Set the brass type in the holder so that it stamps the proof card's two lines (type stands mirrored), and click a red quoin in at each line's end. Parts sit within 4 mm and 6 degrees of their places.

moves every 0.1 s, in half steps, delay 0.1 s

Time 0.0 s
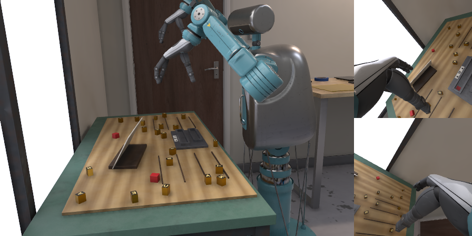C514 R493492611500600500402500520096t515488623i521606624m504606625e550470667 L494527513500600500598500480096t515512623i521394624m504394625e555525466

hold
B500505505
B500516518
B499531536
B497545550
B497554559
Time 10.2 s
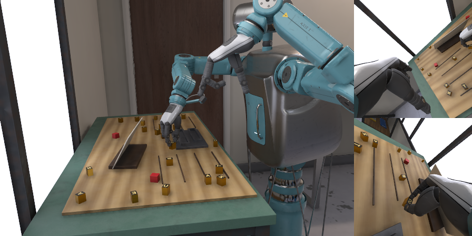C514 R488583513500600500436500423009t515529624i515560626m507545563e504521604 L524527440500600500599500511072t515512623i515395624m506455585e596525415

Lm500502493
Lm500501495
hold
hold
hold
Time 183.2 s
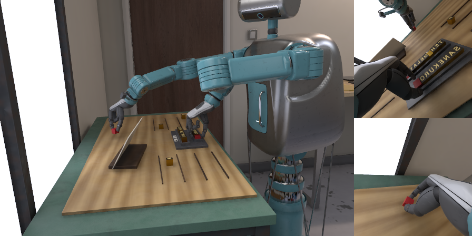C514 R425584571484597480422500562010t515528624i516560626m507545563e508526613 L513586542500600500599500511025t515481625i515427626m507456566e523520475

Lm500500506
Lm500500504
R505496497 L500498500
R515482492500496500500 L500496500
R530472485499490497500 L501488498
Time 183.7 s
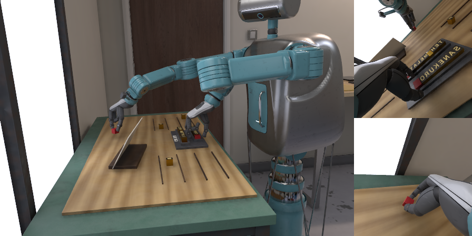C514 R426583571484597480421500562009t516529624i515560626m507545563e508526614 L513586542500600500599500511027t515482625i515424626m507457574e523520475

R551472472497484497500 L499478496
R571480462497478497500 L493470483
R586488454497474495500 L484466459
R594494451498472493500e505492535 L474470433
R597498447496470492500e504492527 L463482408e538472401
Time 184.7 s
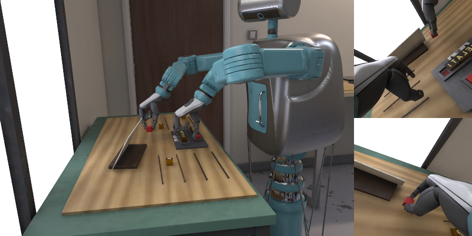C514 R467577549502596472403508524009t516529624i515560626m507545563e510523628 L500577510500600500599500511027t515482625i515424626m507457574e539511442

R598500446498470493500e497502482 L459484400e565492443
R593500448498472493500 L467484420e550494464
R584504454500474494500 L477488446
R569506463500478494500 L487494468
R546508475499486496500 L494496485
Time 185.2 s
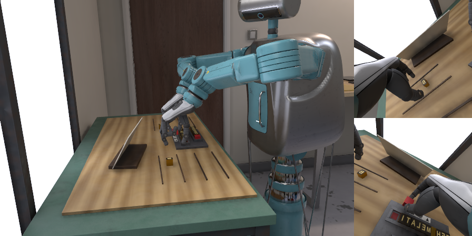C514 R495578535515595474401514495009t516529624i515560626m507545563e509524622 L491574486500600501599499511027t515482625i515424626m507457574e555510428

R526508485501492498500 L498498493
R513508494501496498500
R505504497
hold
Rt500512496
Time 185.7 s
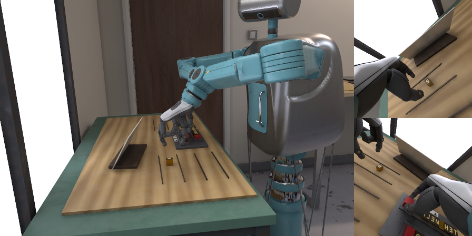C514 R500579532518595475402516490009t516529624i515560626m507545563e508525620 L490573484500600500599500511027t515482625i515424626m507457574e556510427

hold
hold
hold
R499508502500498500500
R501516504500496500500 L498500499499500502500
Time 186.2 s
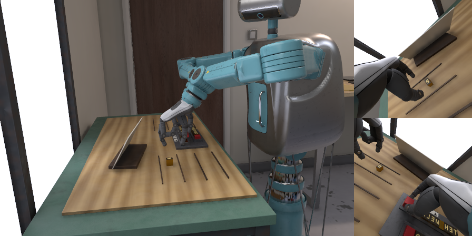C514 R500580532518595475402516490009t515529624i515560626m507545563e509526620 L490573484500600500599500511027t515482625i515424626m507457574e556510427

R500516506
R499512504 L500500500
R498510506
R498506508
R496506505
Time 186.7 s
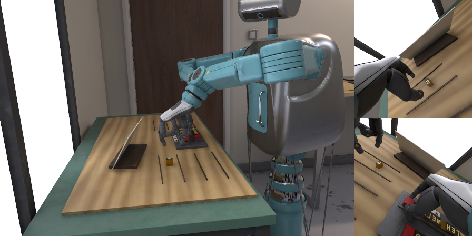C514 R500583534518595475402516488009t515529624i515560626m507545563e509527622 L490573484499600500599501511027t515482625i515424626m507457574e556510427

R495506503
R494506500
R496506501499500502500
R501506498499500508500
R504506499499500515500e499500496
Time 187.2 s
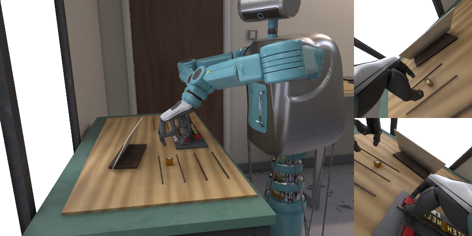C514 R499585534517595475402515488009t515529624i515560626m507545563e509528623 L490573484500600500599500511027t515482625i515424626m507457574e556510427

R507506498498500518500
R507506498498500518500
R504506499498500514500
R503504499499498508500
hold
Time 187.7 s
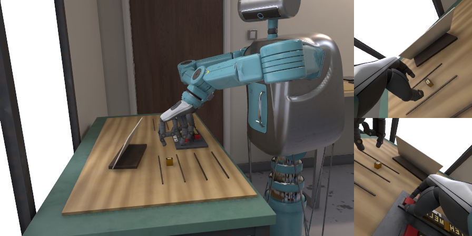C514 R500586534503596473401500488009t515528624i515560626m507545563e509530621 L490573484500600500599500511027t515482625i515424626m507457574e556510427

hold
Rt501509498i502491497
Rt500503499i500497499
Rt500499500i500501500
Rt500499500i500501500
Rt500499500i500502500
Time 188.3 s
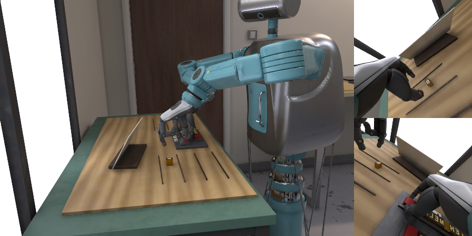C514 R500586534503596474401500487012t515527624i515561626m507545563e509530621 L490573484500600500599500511027t515482625i515424626m507457574e556510427

Rt500498500i499503500
Rt500497500i499505500
R500500500t500497500
Rt500499500i500505500m500499504
Rt500501500i500503500
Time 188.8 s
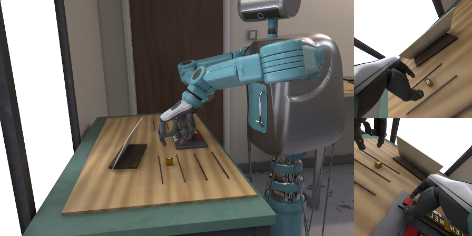C514 R500586534503596474401500487017t515524624i515566626m507545563e509530621 L490573484500600500599500511027t515482625i515424626m507457574e556510427

Rt500503500i500501500m500499508
R500498500t500502500m500500505
R500494500m499501504
R500486500500502500500m499500502
R503480499m500500502
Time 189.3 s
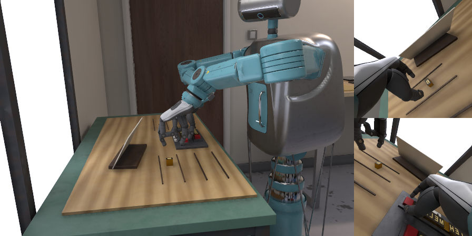C514 R500586534503596474401500487016t515526624i515568626m507544570e509530621 L490573484500600500599500511027t515482625i515424626m507457574e556510427

R511480497502502492500m500500502
R517486499503502484500m500500502
R517492499502500482500m500500502
R516498501502500482500
R513504500502500486500e499494497
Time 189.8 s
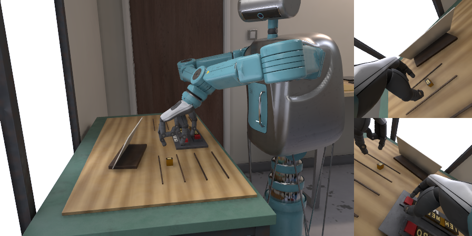C514 R503582534511596475401509489016t515526624i515568626m506544573e509528621 L490573484500600500599500511027t515482625i515424626m507457574e556510427

R508508501501500492500
R503510499
R500512500
R502516501
R502520501i500501500
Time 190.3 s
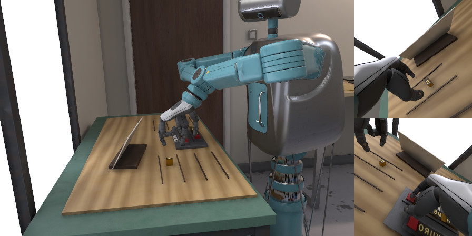C514 R505583534518595475402515489015t515526624i515567625m506544574e509527621 L490573484499600500599501511027t515482625i515424626m507457574e556510427

R504524501
R504526499
R506526500i499504501
Ri499506502
R510516501
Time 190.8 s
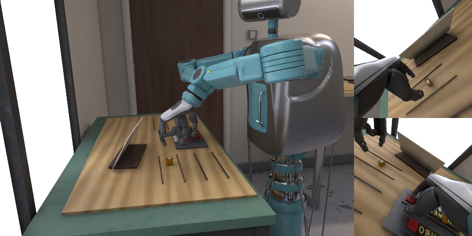C514 R504584534516595475401513489013t515526624i516563624m506544574e509528621 L490573484499600500599501511027t515482625i515424626m507457574e556510427

R510508501i499508502
R506498500i499507502
R503492499i499506502
R494490500500500506500
R485494499499500515500i500501500
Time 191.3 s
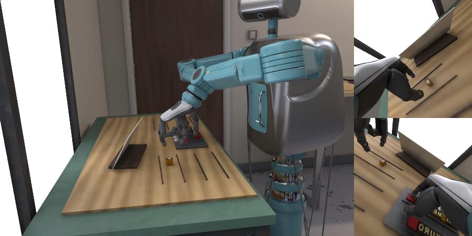C514 R505582534517595476402515489017t515526624i515571626m506544574e509528621 L490573484500600500599500511027t515482625i515424626m507457574e556510427

R481502500498500518500i500497499
R482508498498500518500i500496499e499500496
R487514500498500514500
R494518500
R497518501499500502500
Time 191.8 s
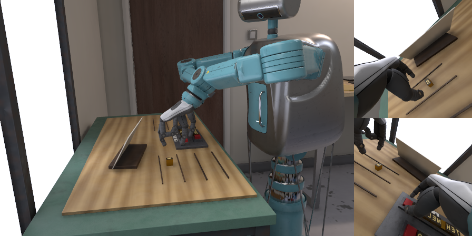C514 R500584533503597474401501489016t515526624i515568626m506544574e509529620 L490573484500600500599500511027t515482625i515424626m507457574e556510427

R498514499
R500508500
hold
hold
hold
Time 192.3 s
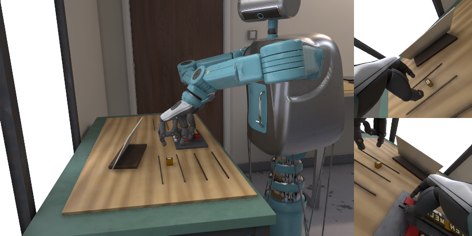C514 R500586534503597474401500489016t515526624i515568626m506544574e509530620 L490573484499600500599501511027t515482625i515424626m507457574e556510427

Rt500504500i500494500
hold
Ri501494500
Rt500499500i501493500
Rt501503499i501494498
Rt501508498i501491497m500500497
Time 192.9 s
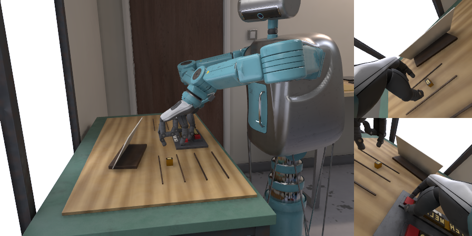C514 R500586534503597474401500489011t515528624i515563626m506544574e509530620 L490573484500600500599500511027t515482625i515424626m507457574e556510427

Rt501512497i502488495
Rm500500497
Rm500500497
Rm500500497
Rm500500497
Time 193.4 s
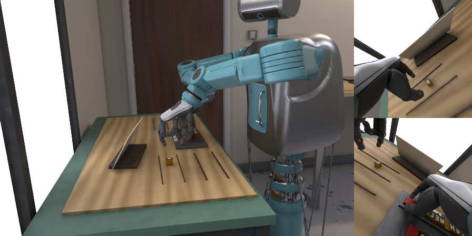C514 R500586534503597474401500489010t515528624i515563626m506544569e509530620 L490573484500600500599500511027t515482625i515424626m507457574e556510427

hold
Rm500500497
R500496500
hold
Rm500500497
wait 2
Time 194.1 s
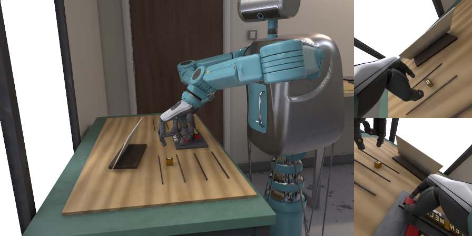C514 R500586534503597474401500489010t515528624i516563626m507544564e509530620 L490573484500600500599500511027t515482625i515424626m507457574e556510427

hold
hold
R500500500
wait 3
Rt501510497i502488496m500501500
Rt500503499i500496498m500500502
Rt500494500i500507500m500499507
Rt500490501i500513500m500499510
Rt500489500i500513500
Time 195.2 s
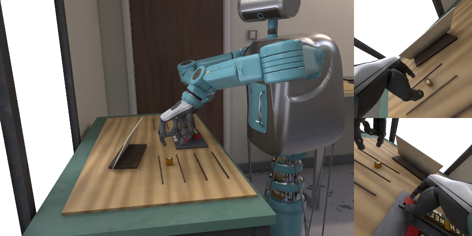C514 R500586534503597474401500489012t515527624i515564625m507544566e509530620 L490573484500600500599500511027t515482625i515424626m507457574e556510427

Rt500494500i500507500m499500505
hold
Rm500500501
R500498500
R500494500
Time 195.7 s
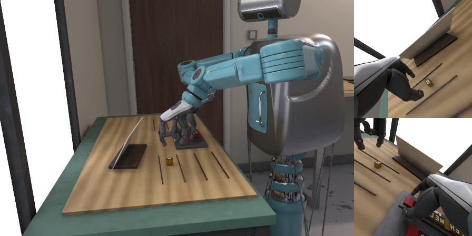C514 R500586534503597474401500489028t515517624i515576625m506543574e509530620 L490573484500600500599500511027t515482625i515424626m507457574e556510427

R500488500
R499478502
R495468509
R489466522
R483462534
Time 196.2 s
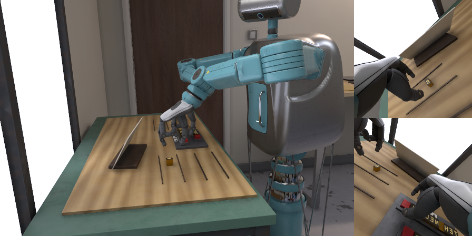C514 R499580536503597474401500489028t515517624i515576625m506543575e509527623 L490573484499600500599500511027t515482625i515424626m507457574e556510427

R474448546e507460551
R471434551e511450556
R471432550
R476442541
R485460527
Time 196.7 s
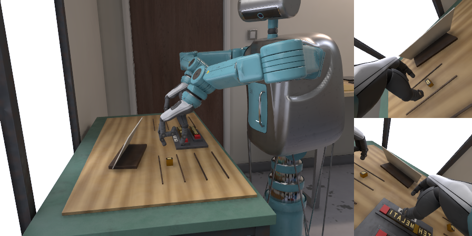C514 R492566547503597474401500489028t515517624i515576625m506543575e511518635 L490573484499600500599501511027t515482625i515424626m507457574e556510427

R491476514
R496488507
hold
R499498502
hold
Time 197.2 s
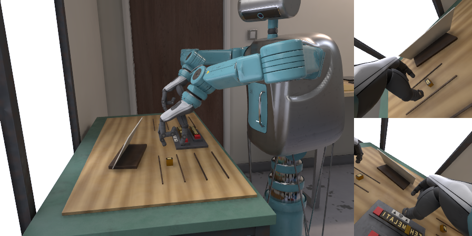C514 R491561550503597474401500489028t515517624i515576625m506543575e513514639 L490573484500600500599500511027t515482625i515424626m507457574e556510427

hold
hold
hold
hold
hold
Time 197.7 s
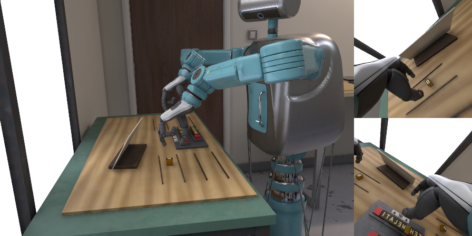C514 R490561550503597474401500489028t515517624i515576625m506543575e513514639 L490573484500600500599500511027t515482625i515424626m507457574e556510427

hold
hold
hold
hold
hold
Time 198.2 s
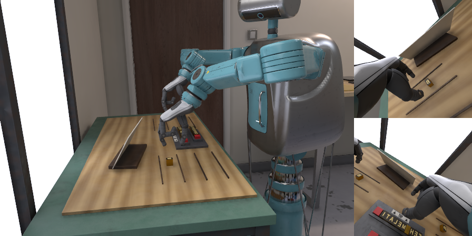C514 R491561550503597474401500489028t515517624i515576625m506543575e513514639 L490573484500600500599500511027t515482625i515424626m507457574e556510427

done
